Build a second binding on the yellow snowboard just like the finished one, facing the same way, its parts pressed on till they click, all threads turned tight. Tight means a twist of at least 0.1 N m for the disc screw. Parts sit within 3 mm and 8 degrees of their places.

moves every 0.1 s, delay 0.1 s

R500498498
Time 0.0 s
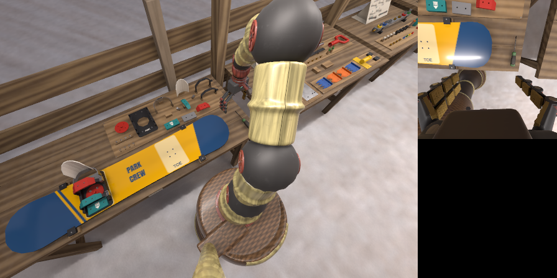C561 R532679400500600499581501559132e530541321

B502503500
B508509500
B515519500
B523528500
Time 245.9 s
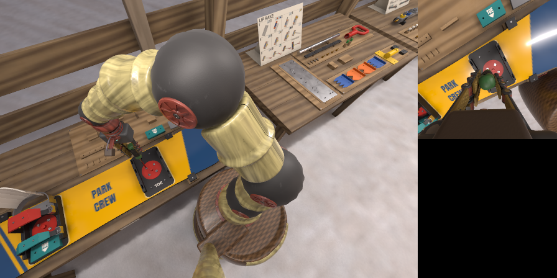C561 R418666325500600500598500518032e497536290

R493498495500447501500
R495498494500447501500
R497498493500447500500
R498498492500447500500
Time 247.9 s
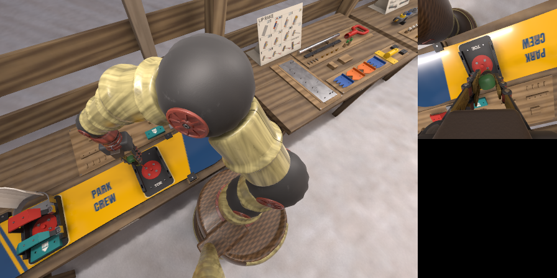C561 R420666316501600500404501473032e499535286

R492504502500558501500
R493504504500558502500
R495503506500558502500
R496503507501558502500
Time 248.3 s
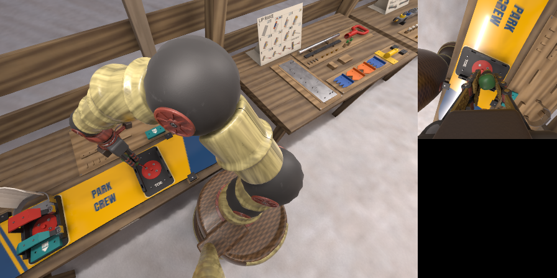C561 R416666317501600500421501562032e495536288

R497503508501558501500
R499502509502558501500
R501502510501558501500
R503502510501558501500
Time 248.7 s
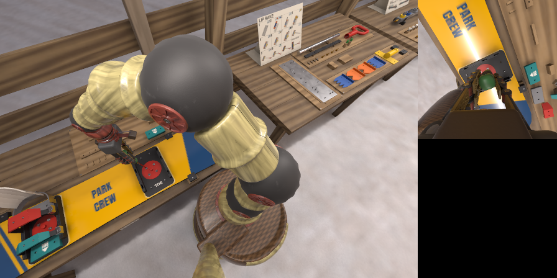C561 R414667320501600499495501600032e494537289

R505502509501558500500
R507502508501558500500
R508502507501558500500
R510502505501558500500
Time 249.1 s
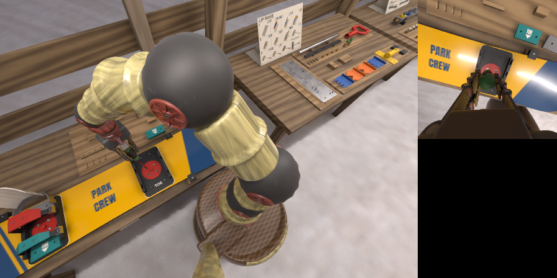C561 R415667324500600499571501570032e494537290

R511502503501558500500
R511502501501559500500
R511502499501559500500
R510502497500558500500
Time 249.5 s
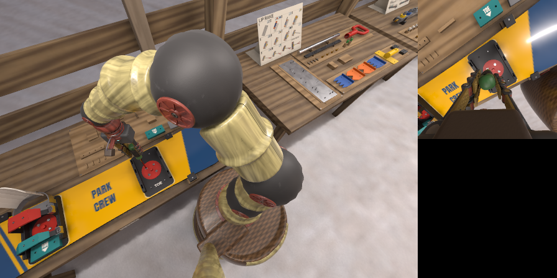C561 R419667325500600499600500492032e496537290

R509502496500554500500
R506502497500535500500
hold
hold
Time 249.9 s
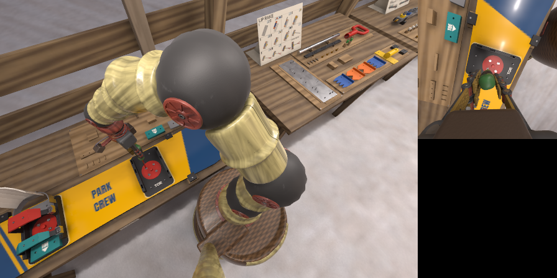C561 R422667325501600499577499436032e498536289

R502502499501501501500
R502502499
hold
R501502499500503501500
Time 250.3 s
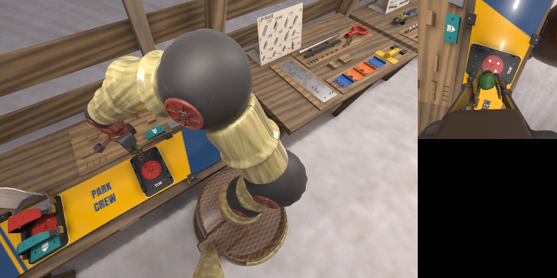C561 R422667324500600500576499436032e499536289

R503502498500515501500
R504502496501528501500
R505502494501535501500
R504502495500534501500
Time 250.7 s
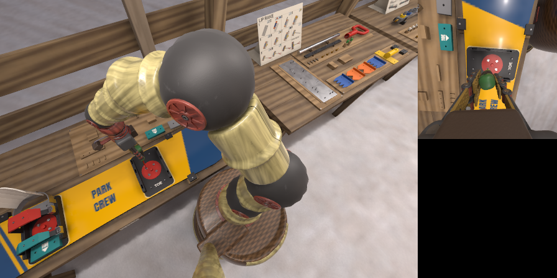C561 R423667324501600500562499421032e499536289

R502502497500521501500
R501502499500508500500
hold
hold
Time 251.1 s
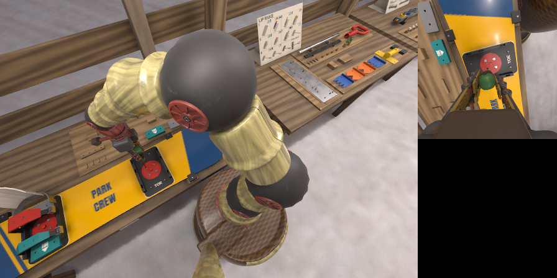C561 R423667322501600500534499406032e500535288

R502502497501516501500
R503502495501530501500
R502502494501535501500
R501502495500533501500
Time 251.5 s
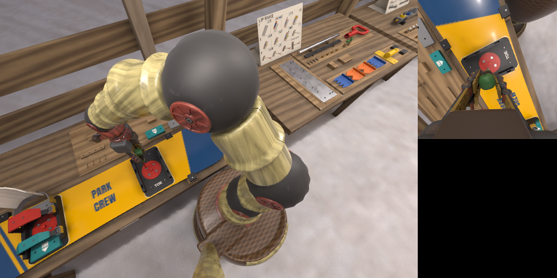C561 R423667321501600500508500400032e500535288

R501502497500522501500
hold
R501502499
hold
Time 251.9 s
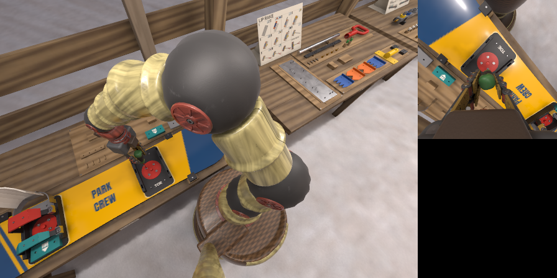C561 R423667320501600499483499402032e500535287

R501501499
R501498500
R501495500501497501500
R501494504501478501500
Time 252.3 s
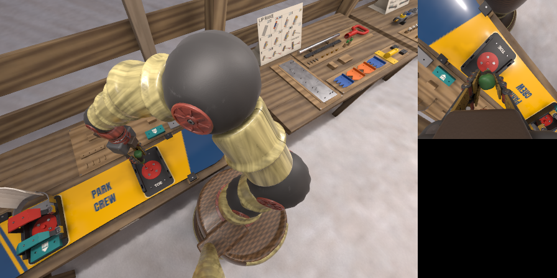C561 R424667320501600500483500402032e501535287

R502496506500457501500
R501498508500448500500
R498498509500446500500
R496498508500446500500
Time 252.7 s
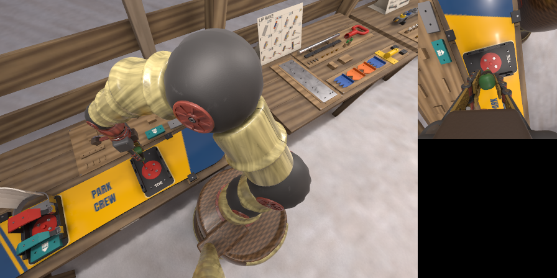C561 R423666323500600500544500410032e501535287

R495498506500445500500
R494498504501445500500
R493498503501445500500
R493498501500446500500
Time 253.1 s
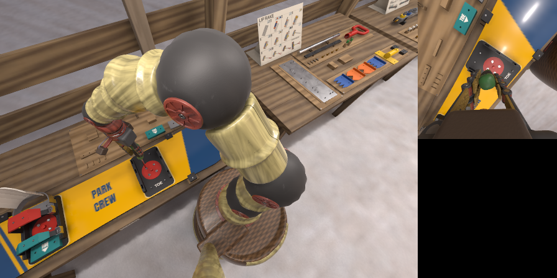C561 R421666325500600500592500461032e499536289

R493498499500446500500
R493498498500445501500
R493498496500445501500
R494498494500446500500
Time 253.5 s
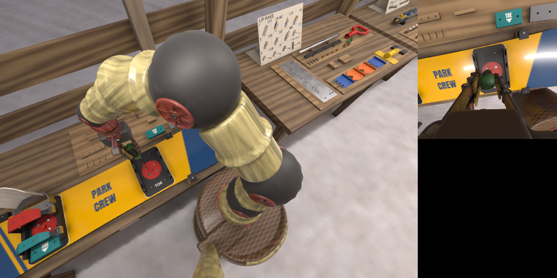C561 R417666325500600500587500549032e496536290

R495498493501446500500
R497498492500445500500
R499498491500445500500
R501498491500446500500
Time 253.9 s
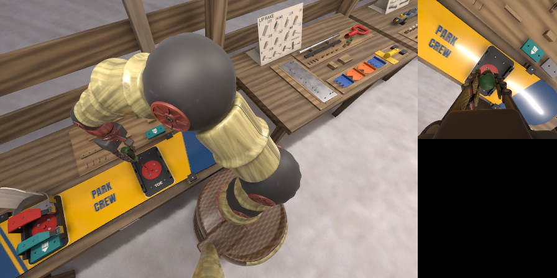C561 R414666322500600500524500597032e495537289

R503498491500446500500
R504498491500445500500
R506498492500445500500
R507498493500445500500
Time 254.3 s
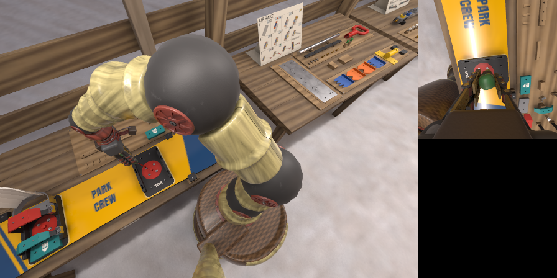C561 R415666318500600500446500584032e496536288

R509498494500446500500
R510499496500446500500
R510498498500445500500
R510498500500445500500
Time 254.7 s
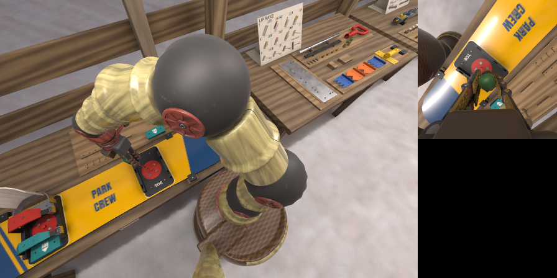C561 R418666316500600500402500518032e498536286

R510499501500449500500
R507502501500468500500
R503504500501492500500
R498503499500520500500
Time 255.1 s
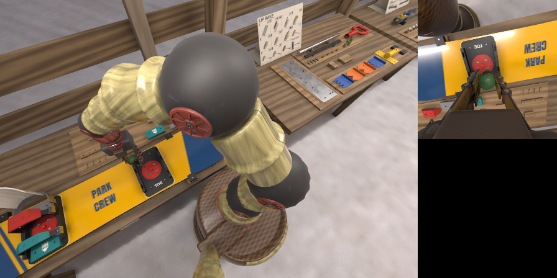C561 R421666316500600500408500461032e500535286

R494503499500542500500
R493503500500552500500
R494504501500550501500
R497504501500531501500
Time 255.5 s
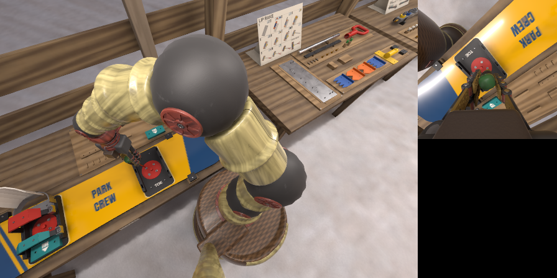C561 R418666316501600500400501509032e497536287

R500503500500512501500
hold
hold
R503500499
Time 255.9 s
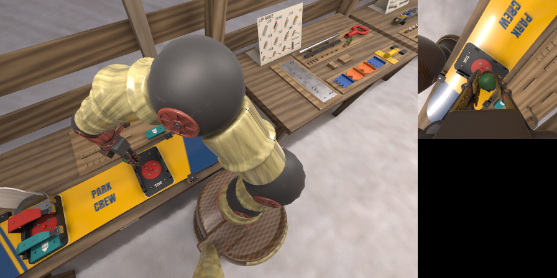C561 R417666316501600500407501536032e496536287

R504496499500497501500
R507496499500479500500
R510496499500459500500
R511497500500450500500
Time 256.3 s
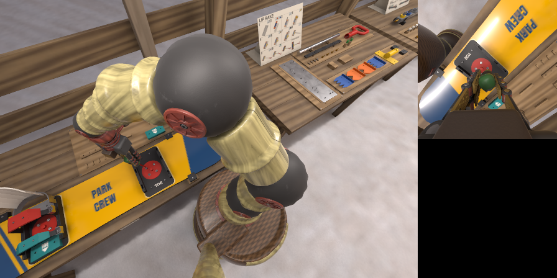C561 R419666316500600500401500515032e499535286

R509498501500451500500
R506502501500469500500
R502505500500492500500
R498504499500520500500
